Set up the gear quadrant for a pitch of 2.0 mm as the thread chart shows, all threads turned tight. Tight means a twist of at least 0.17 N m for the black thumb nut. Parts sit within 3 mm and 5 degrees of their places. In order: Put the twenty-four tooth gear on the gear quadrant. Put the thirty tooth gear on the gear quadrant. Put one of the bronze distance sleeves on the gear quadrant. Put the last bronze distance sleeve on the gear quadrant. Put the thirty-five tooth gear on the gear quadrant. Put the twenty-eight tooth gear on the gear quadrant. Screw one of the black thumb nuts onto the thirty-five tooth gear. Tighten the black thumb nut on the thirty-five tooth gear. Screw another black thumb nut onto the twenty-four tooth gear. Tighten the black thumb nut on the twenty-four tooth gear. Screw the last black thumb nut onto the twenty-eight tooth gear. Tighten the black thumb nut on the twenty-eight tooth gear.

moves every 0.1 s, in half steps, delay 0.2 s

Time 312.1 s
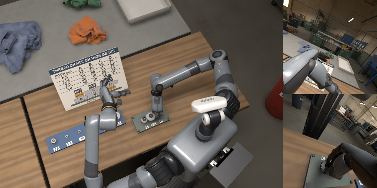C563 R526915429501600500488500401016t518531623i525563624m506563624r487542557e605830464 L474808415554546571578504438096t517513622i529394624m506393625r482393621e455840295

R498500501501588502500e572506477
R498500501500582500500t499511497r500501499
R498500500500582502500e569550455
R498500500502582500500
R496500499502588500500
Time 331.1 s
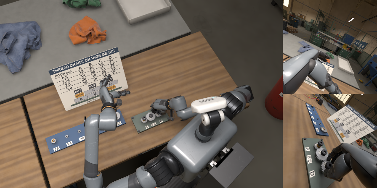C563 R526916429500600500410500543028t517525623i526569625m506569624r487540566e638862430 L474808415554545571578504438096t517513622i529394623m506393625r482393621e454840295

R500500500498502500500
Rt500504500i499494499m500496500
R500500500500502500500t500504500i499494499m500496500
R500500500t500499500i500499500m500496500
R500500500500504500500m500496500
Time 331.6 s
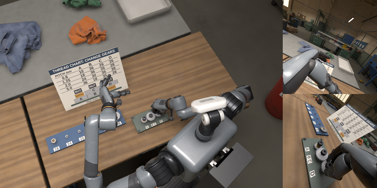C563 R526916429500600499410501544020t517528624i525563625m506565624r487540566e638862430 L474808415554546571578504438096t517513622i529394623m506393625r482393621e454840295

R500500500500506500500t501506499i500497499m500499500
R502500500500510500500t502517495i499491497m500495497r500500498
R502500500500516500500t502522494i499489497m500492496r500500497
R500500500502526500500i499489497m500491496
R500498502502536500500r500500497
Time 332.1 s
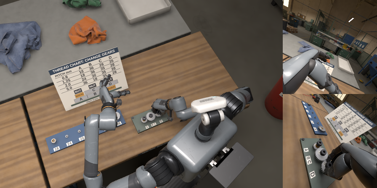C563 R526916429500600499413501550016t517530623i525562625m506562624r487541565e638863429 L474808415554546571578504438096t517513622i529394623m506393625r482393621e454840295

R501498502500540500500i499489496r500500497e482530467
R501500502500538500500
R503500503500538498500t505520493m500491496r500500497
R503498503500540498500t507523492i499489496m500490496
R505500503502540499500t508526491i499487496m500488495r500501497
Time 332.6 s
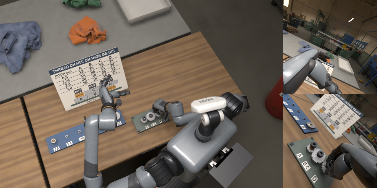C563 R526916429500600499434500575015t513530623i525561624m506562624r487541561e634871420 L474808415554545571578504438096t517513622i529394623m506393625r482393621e455840295

R505500503502540500500t508527490i499487495
R504500501500540500500i499486495r500501498
R504500501500540498500r500501499e466522471
R504500501500540498500
R502498499500538500500t510526490i499485494m500491496r500501499
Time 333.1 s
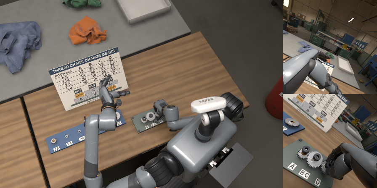C563 R527916429499600500465500594014t512531623i525562625m506561624r487542557e627878410 L474808415554545571578504438096t517513622i529394623m506393625r482393621e455840295

R500498498500532500500
R499498498500524498500t511525490m500494497
R498498500500514498500
hold
Ri498482493m500496498
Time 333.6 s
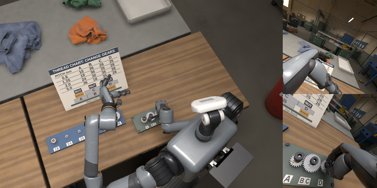C563 R528916429500600500493500600012t513532623i525564625m506557622r486543556e619883402 L474808415554546571578504438096t517513622i529394623m506393625r482393621e454840295

hold
Rt508518494i499486495m500499500
R490498500500498500500t502506499i500495499
R488498499500494502500t500499500i500501500m500501500
R490498498500488502500t500499500i500501500m500502500
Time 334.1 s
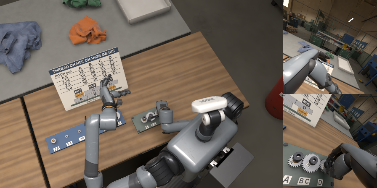C563 R528916429501600500494500600012t513532623i525564625m506556622r486543556e619883402 L475808415554546571578504438096t517513622i529394623m506393625r482393621e454840295

R492498498498480501500t501499500i500502500m500502500
R492500498498460500500t501498500i500502500m500503500e534482537
R494500499500438500500t502495500i500505500m500507501r500499502e551468558
R494500499500424502500t503494500i500503500m500510502r500499505
R499500498498416501500m500510502r500497506
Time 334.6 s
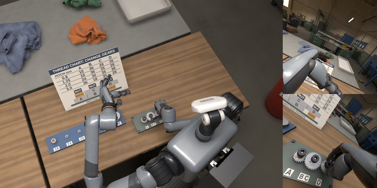C563 R527916429501600500465500594021t513528623i525568625m506562623r486543557e625879410 L474808415554545571578504438096t517513622i529394623m506393625r482393621e455840295

R502498500498414501500t502499500r500498506
R502498500498420501500m500502501r500499505e545430582
R502498500500450502500m500499500r500500504
R500500500500480502500t501500501
hold
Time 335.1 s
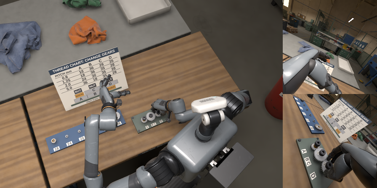C563 R527916429500600500414500551029t516524623i526570625m506570625r487540565e637864428 L474808415554546571578504438096t517513622i529394624m506393625r482393621e455840295

hold
Rt500502500i500495499m500497500
R500500500500502500500t500506500i499493499m500495500
hold
Rt500505500i500496500m500495500
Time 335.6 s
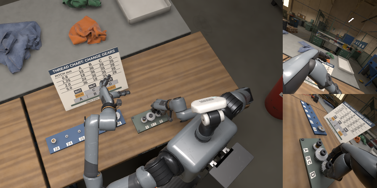C563 R526916429500600500413500550026t517525624i525567625m506568624r487540566e638864428 L474808415554545571578504438096t517513622i529394623m506393625r482393621e455840295

R500498498500502500500t500500499i500501500m500495500
Rm500495500
R500500500500502500500t501507498i500497499m500498499
R500500500500504500500t502518496i499492498m500494497r500501498
R500500500500508500500t502519495i499491498m500493496r500500497
